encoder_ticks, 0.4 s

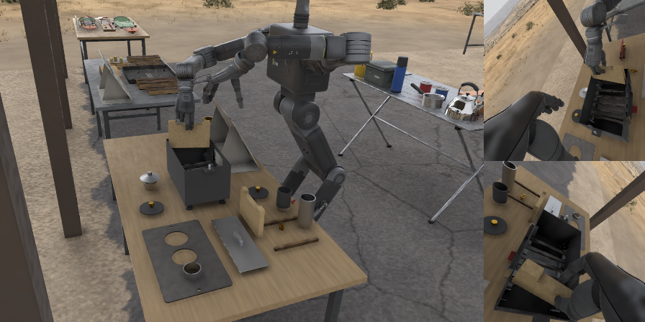R joints 72 16 -78 79 78 -64 -15, 494 42 247, -2 -12 -99, 28 95 -12, 13, tips 14 32 124, 22 59 126, 6 60 125, -10 43 56, -22 42 51. L joints -36 113 39 99 125 -55 -28, 455 339 444, 0 0 -100, -70 71 0, 96, tips 15 12 123, 21 -106 124, 4 -106 125, -13 -107 122, -28 -104 102. Torso joints 381. Base. Camera 919 1545 883, -36 -81 -45, -92 39 4
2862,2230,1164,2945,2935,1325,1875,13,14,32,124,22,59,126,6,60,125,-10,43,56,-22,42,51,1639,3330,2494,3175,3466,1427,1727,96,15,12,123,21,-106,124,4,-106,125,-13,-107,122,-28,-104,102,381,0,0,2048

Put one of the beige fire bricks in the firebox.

2830,2222,1175,2877,3011,1311,1646,0,17,54,117,20,42,119,5,52,122,-10,42,56,-22,42,51,1640,3329,2494,3175,3466,1427,1727,96,15,12,123,21,-106,124,4,-106,125,-13,-107,122,-28,-104,102,381,0,0,2048
